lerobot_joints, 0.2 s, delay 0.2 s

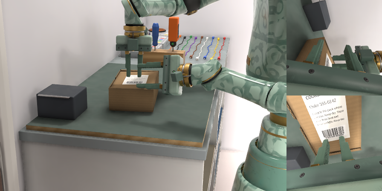R joints 73 -2 -73 61 98 -107 5, 520 55 123, 0 10 -99, -100 2 0, 24. L joints 1 31 -32 119 -35 -34 -40, 486 158 143, 96 -24 -11, 0 -43 90, 48. Torso joints 343. Base. Camera 380 1358 478, 8 -95 -31, -100 -9 1
{"right_j1.pos": 73.2, "right_j2.pos": -2.4, "right_j3.pos": -72.8, "right_j4.pos": 61.5, "right_j5.pos": 98.0, "right_j6.pos": -107.4, "right_j7.pos": 4.8, "right_grip.pos": 22, "left_j1.pos": 0.9, "left_j2.pos": 30.9, "left_j3.pos": -32.3, "left_j4.pos": 118.7, "left_j5.pos": -35.0, "left_j6.pos": -33.8, "left_j7.pos": -40.1, "left_grip.pos": 44, "t1.pos": 343.1, "forward.pos": 0.0, "left.pos": 0.0, "turn_left.pos": 0.0}

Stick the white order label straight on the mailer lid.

{"right_j1.pos": 75.0, "right_j2.pos": 12.4, "right_j3.pos": -69.6, "right_j4.pos": 79.4, "right_j5.pos": 107.1, "right_j6.pos": -113.0, "right_j7.pos": 9.7, "right_grip.pos": 58, "left_j1.pos": 2.3, "left_j2.pos": 44.1, "left_j3.pos": -25.1, "left_j4.pos": 119.2, "left_j5.pos": -25.6, "left_j6.pos": -28.4, "left_j7.pos": -37.2, "left_grip.pos": 86, "t1.pos": 343.3, "forward.pos": 0.0, "left.pos": -0.1, "turn_left.pos": 0.0}
